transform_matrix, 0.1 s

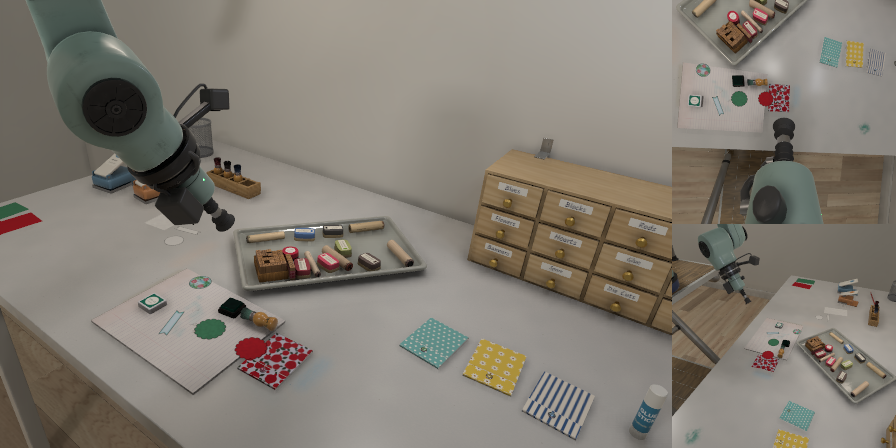R 666 -63 250, 54 -9 -84, 29 -91 28, 40. Camera 334 -448 521, 72 50 -48, 59 -81 4
matrix: 0.792 0.291 0.537 0.666 0.394 -0.915 -0.086 -0.063 0.467 0.280 -0.839 0.250; gripper: 0.040

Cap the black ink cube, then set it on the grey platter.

matrix: 0.742 0.423 0.520 0.671 0.494 -0.869 0.002 -0.017 0.453 0.255 -0.854 0.226
